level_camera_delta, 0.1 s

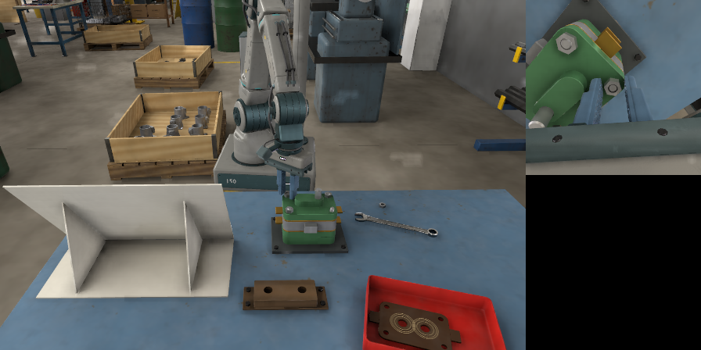R 57 515 790, 0 100 0, -79 0 62, 24. Base. Camera 635, -1 51 86, 100 1 0

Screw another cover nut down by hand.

R500499500500439500500 B500500500
